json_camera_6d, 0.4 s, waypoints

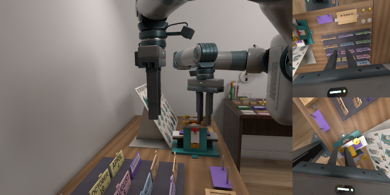R 225 92 722, 3 98 17, -62 -11 77, 24. L 23 40 490, 3 98 18, -22 18 -96, 33. Camera 363, -3 -98 -17
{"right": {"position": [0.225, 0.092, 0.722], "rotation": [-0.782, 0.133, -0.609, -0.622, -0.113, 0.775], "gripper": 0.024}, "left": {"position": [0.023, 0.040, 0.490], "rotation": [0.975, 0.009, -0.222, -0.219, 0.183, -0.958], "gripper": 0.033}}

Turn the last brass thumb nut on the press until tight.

{"right": {"position": [0.225, 0.092, 0.722], "rotation": [-0.924, -0.035, 0.380, 0.380, -0.173, 0.909], "gripper": 0.000}, "left": {"position": [0.023, 0.040, 0.489], "rotation": [0.975, 0.009, -0.222, -0.219, 0.184, -0.958], "gripper": 0.033}}
